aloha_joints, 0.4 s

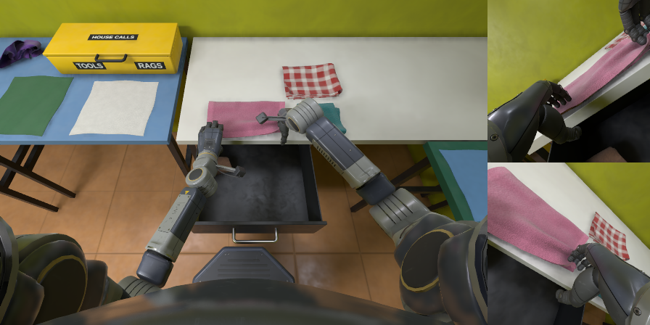R joints 37 38 -73 83 16 -68 39, 549 -135 806, -7 0 -100, 100 0 -7, 63, tips 15 11 124, 20 89 123, 4 88 124, -13 82 121, -28 85 109. L joints 3 -3 -23 82 -64 -18 67, 540 86 785, 57 -3 -82, -82 5 -57, 56, tips 15 -12 124, 21 -83 125, 4 -82 125, -13 -83 122, -27 -85 109. Torso joints 602. Base. Head 0 62. Camera 97 -1 1444, 47 0 -88, 0 -100 0
[0.049, -0.046, -0.402, 1.435, -1.114, -0.322, 1.170, 0.58, 0.015, -0.012, 0.124, 0.021, -0.083, 0.125, 0.004, -0.082, 0.125, -0.013, -0.083, 0.122, -0.027, -0.085, 0.109, 0.638, 0.655, -1.270, 1.444, 0.272, -1.182, 0.676, 0.65, 0.015, 0.011, 0.124, 0.020, 0.089, 0.123, 0.004, 0.088, 0.124, -0.013, 0.082, 0.121, -0.028, 0.085, 0.109, 0.602, 0.000, 0.000, 0.000, -0.001, 1.083]

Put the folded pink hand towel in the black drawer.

[0.049, -0.046, -0.402, 1.435, -1.113, -0.323, 1.169, 0.58, 0.015, -0.012, 0.124, 0.021, -0.082, 0.125, 0.004, -0.082, 0.125, -0.013, -0.083, 0.122, -0.027, -0.085, 0.109, 0.657, 0.636, -1.281, 1.472, 0.259, -1.194, 0.675, 0.63, 0.015, 0.011, 0.124, 0.020, 0.086, 0.124, 0.005, 0.086, 0.125, -0.013, 0.083, 0.121, -0.027, 0.085, 0.109, 0.602, 0.000, 0.000, 0.000, -0.001, 1.081]
